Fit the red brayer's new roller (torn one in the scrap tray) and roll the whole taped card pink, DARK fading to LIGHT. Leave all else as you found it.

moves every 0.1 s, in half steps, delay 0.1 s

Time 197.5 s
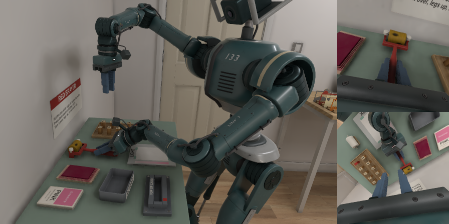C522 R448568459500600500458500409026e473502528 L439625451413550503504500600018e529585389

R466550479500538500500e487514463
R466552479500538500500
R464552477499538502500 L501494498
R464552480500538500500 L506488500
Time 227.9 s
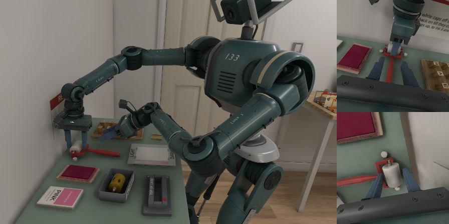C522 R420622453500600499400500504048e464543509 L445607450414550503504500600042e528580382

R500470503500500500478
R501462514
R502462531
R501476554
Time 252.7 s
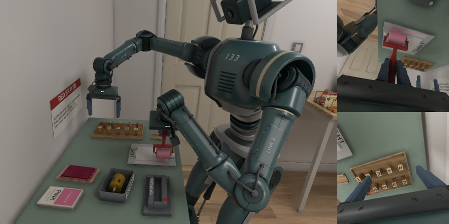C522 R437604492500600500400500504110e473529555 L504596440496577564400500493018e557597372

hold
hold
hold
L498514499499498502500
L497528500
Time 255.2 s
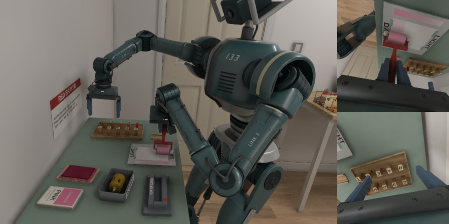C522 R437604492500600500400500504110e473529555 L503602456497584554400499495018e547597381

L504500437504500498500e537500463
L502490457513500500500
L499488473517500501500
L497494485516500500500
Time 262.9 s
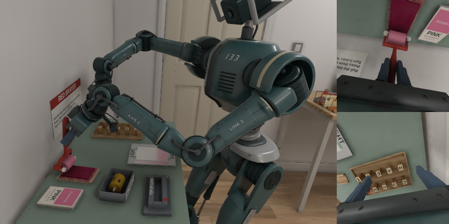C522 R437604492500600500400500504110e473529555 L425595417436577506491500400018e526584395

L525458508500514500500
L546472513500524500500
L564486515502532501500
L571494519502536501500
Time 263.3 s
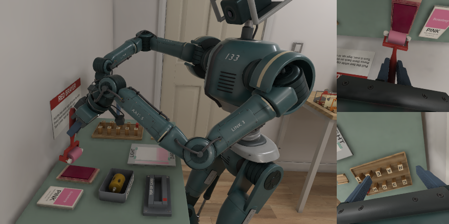C522 R437604492500600500400500504110e473529555 L432589420437576513479500402018e527584392

L574500521500538500500
L576500522500538500500
L575500520500538500500
L577502518500538500500
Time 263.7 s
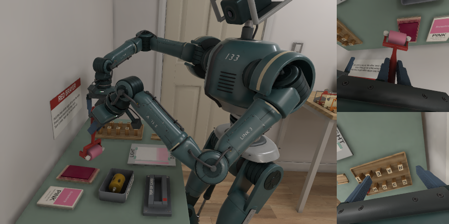C522 R437604492500600500400500504110e473529555 L447589424443576530454499411018e534590386

L577502518500538500500
L578500519500540500500
L578500519501540498500
L578500519501538498500
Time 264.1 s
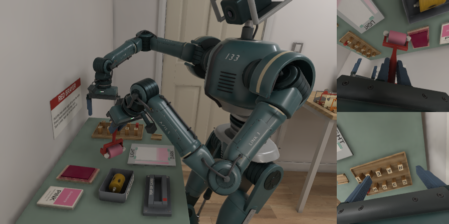C522 R437604492500600500400500504110e473529555 L463589428453576544431499428018e542593381

L578502519500538500500
L577504518500538500500
L577512518501538498500
L575516520501538498500
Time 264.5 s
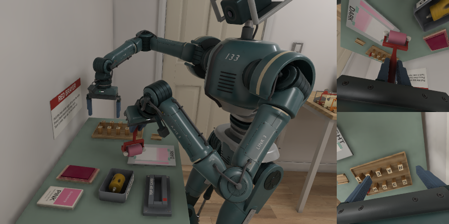C522 R437604492500600500400500504110e473529555 L480589433467577555414499450018e548595377

L576520522500540500500
L574522521500538500500
L575522520500538500500e531502479
L572522517500536500500e531498473
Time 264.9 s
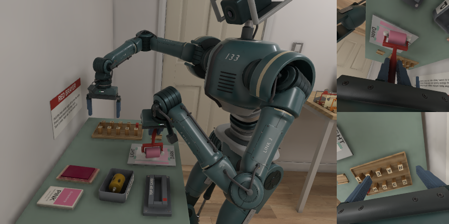C522 R437604492500600500400500504110e473529555 L498595438486577562402499479018e557598373

L559518514501530498500e523498483
L543512511501522498500e515502495
L523506507500512500500e507502498
hold
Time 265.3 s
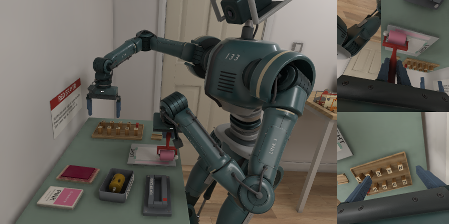C522 R437604492500600500400500504110e473529554 L507598440497577564400500495018e560598371

hold
hold
L498508499
L497518500
L498524509
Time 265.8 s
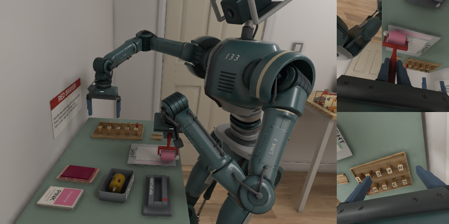C522 R437604492500600500400500504110e473529554 L507598440497577564400499496018e560598371

L499524520
L499516544
L497510566
L496510581
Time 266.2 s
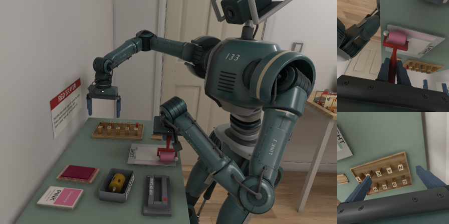C522 R437604492500600500400500504110e473529554 L507602447497576565400499496018e559600376

L497510587
L498510585
L498508577496498499500e468510559
L497498558490498499500
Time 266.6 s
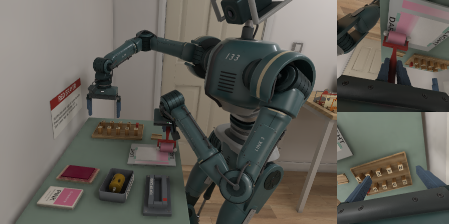C522 R437604492500600500400500504110e473529554 L506602463497576565400499496018e552602384

L492490540484500500500
L452488525482500500500
L419494512483500499500
L436508498490500499500
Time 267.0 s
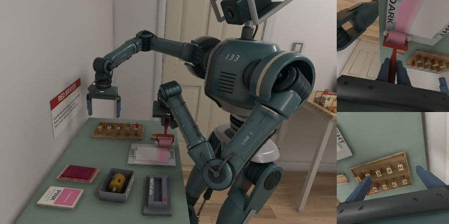C522 R437604492500600500400500504110e473529555 L502601472497582557400500496018e542599394

L477518481
L501514456
L504510430
L503510416
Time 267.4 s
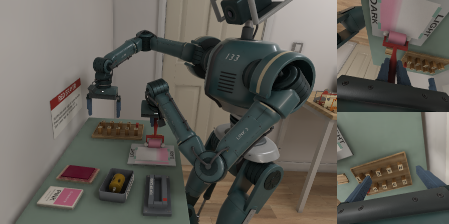C522 R437604492500600500400500503110e473529555 L494602469497584554400499496018e538596393

L504510412
L504510412
L505508420498500499500
L504498437506500500500e530486444
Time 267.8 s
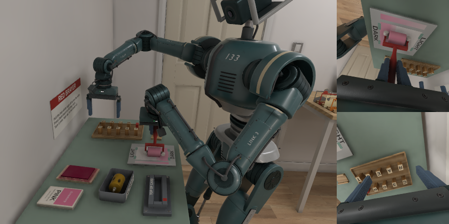C522 R437604492500600500400500504110e473529555 L494602451497584554400499495018e545595381

L502490457513500500500e526486454
L495488472516500500500
L490494484516500500500
L492508501511500499500
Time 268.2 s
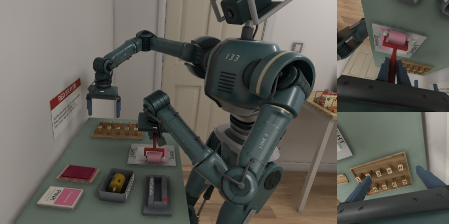C522 R437604492500600500400500504110e473529555 L494600441497580560400500495018e550593372

L496520517
L499514544
L499510565
L498510582
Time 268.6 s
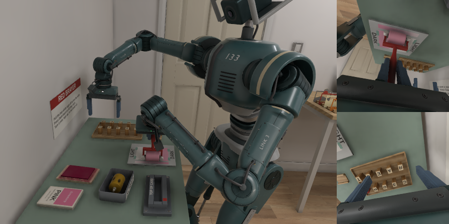C522 R437604492500600500400500504110e473529554 L493602444497576565400500496018e551595374

L497510587497500500500
L498510585
L498508577
L499498560490500499500
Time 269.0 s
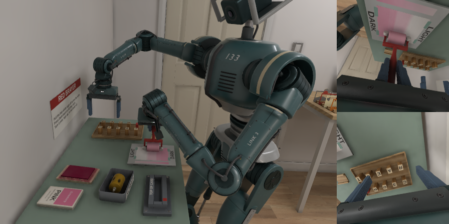C522 R437604492500600500400500504110e473529554 L492602462497576565400499496018e544596384

L496490541483500499500
L491488526482500500500
L487494515483500501500
L491508498
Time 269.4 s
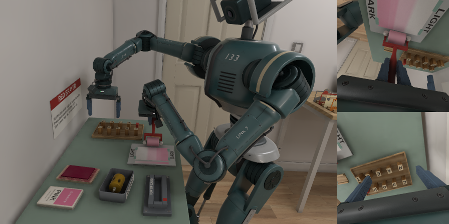C522 R437604492500600500400500504110e473529554 L491600472498582557400500496018e535593392

L497518482
L501516456
L503510432498500499500e528508458
L502510415
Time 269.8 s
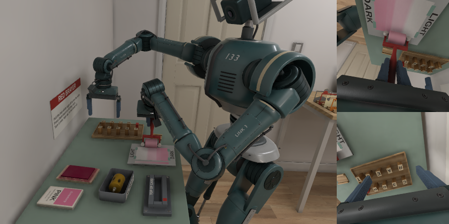C522 R437604492500600500400500504110e473529555 L490602466497584555400499496018e537593388

L503510410
L503510413
L504508422500500500500
L502498439506500500500
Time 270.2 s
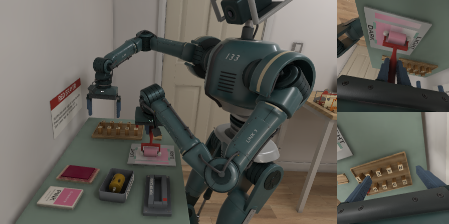C522 R437604492500600500400500504110e473529555 L491602451497584554400499496018e542592379

L502490457511500499500
L501488477
L501492493
hold
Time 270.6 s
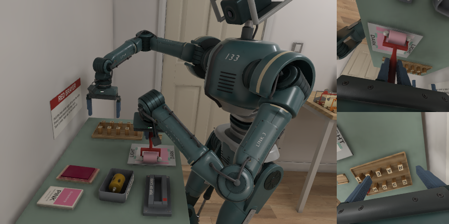C522 R437604492500600500400500504110e473529555 L491600441497581559400500496018e547592373

hold
L468500494507500501500
L441502489514500502500
L452510498513500500500
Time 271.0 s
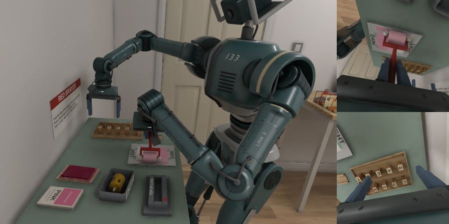C522 R437604492500600500400500504110e473529555 L489600441497580560400500496018e547592373

L483518517
L498514546
L499510565
L496510581
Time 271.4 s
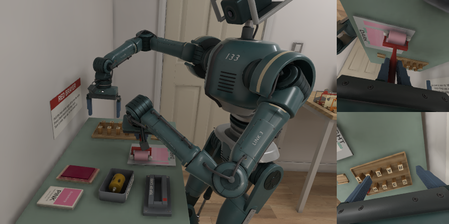C522 R437604492500600500400500504110e473529554 L483602444497576565400499496018e544592377

L497508587
L499508584496498499500
L499508578
L499498560490500499500
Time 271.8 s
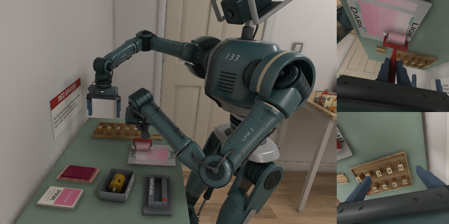C522 R437604492500600500400500504110e473529554 L482602463497576565400500496018e536593389

L499490541484500500500
L494488526482500500500
L490494515482500500500
L493508499
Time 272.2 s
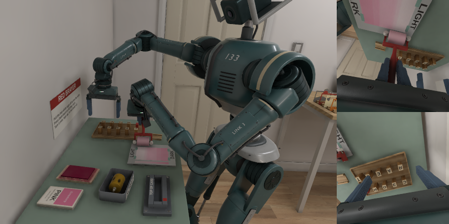C522 R437604492500600500400500504110e473529554 L481600471497582557400500496018e531589394

L497518482
L501514456
L503510432
L503510416e530510452
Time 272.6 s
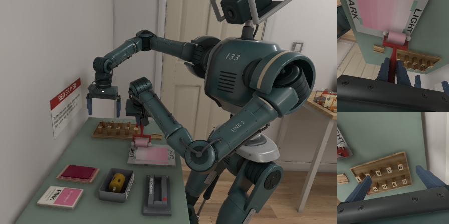C522 R437604492500600500400500504110e473529555 L480602468497584554400499496018e530588392

L503510410498500499500
L503510413
L504508422
L504498443
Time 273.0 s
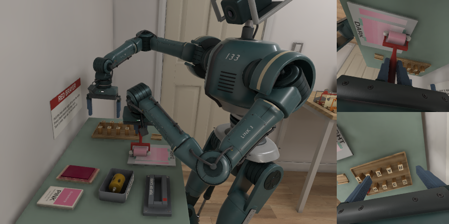C522 R437604492500600500400500504110e473529555 L481602450497584554400499496018e537589382

L503486466
L500472487
L498462496499502502500
L493456505495506506500
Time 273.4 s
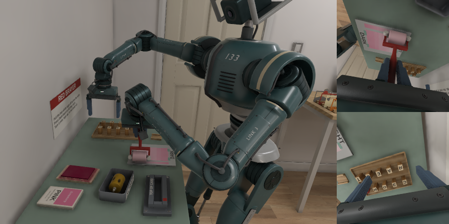C522 R437604492500600500400500504110e473529555 L481599442497584554400500495018e538588377

L488456511490512512500e463458497
L484464518483518517500e457446495
L482472518479520522500e461450503
L479478519478522523500
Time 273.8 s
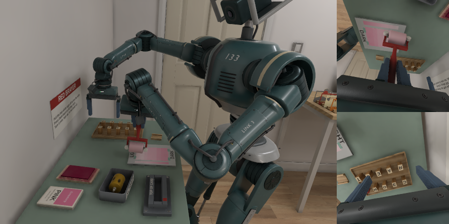C522 R437604492500600500400500504110e473529555 L479590444495588547400492504018e531579376

L482480518480520520500
L488488511488512514500
hold
hold
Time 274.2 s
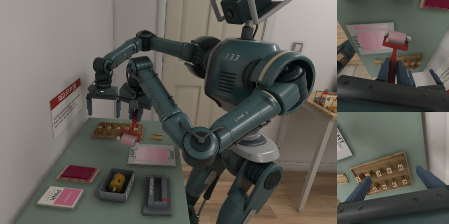C522 R437604492500600500400500504110e473529554 L475586448487593536404480519018e525572379

hold
L492494506491510508500
L484490513482518518500
L480494517478522523500
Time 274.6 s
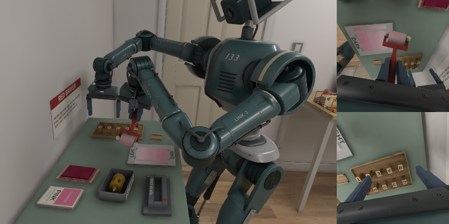C522 R437604492500600500400500504110e473529554 L475586448486593534405478522018e524571380

L480502514478522523500
L478508513478522523500
L480512512479522522500
L480514512479522522500
